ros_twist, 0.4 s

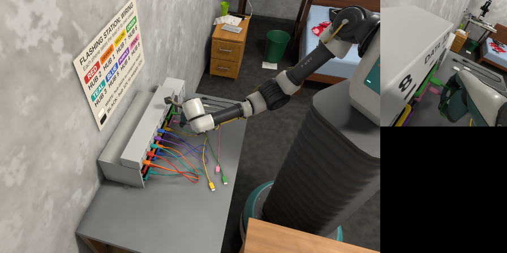R 460 -465 833, 29 -10 -95, -67 -73 -13, 0, tips 17 39 107, 19 51 108, 7 45 63, -10 43 56, -22 42 51. Base. Camera 811 270 1768, -31 -57 -76, -88 47 0

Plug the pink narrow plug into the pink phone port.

twist: {linear: {x: -0.002, y: 0.000, z: -0.003}, angular: {x: -0.23, y: 0.22, z: 0.00}}
gripper: {position: 0.000}
thumb: {thumb_x: 0.000, thumb_y: 0.000, thumb_z: 0.000}
index: {index_x: 0.000, index_y: 0.000, index_z: 0.000}
middle: {middle_x: 0.000, middle_y: 0.000, middle_z: 0.000}
ring: {ring_x: 0.000, ring_y: 0.000, ring_z: 0.000}
little: {little_x: 0.000, little_y: 0.000, little_z: 0.000}
cmd_vel: {linear: {x: 0.000, y: 0.000}, angular: {z: 0.000}}
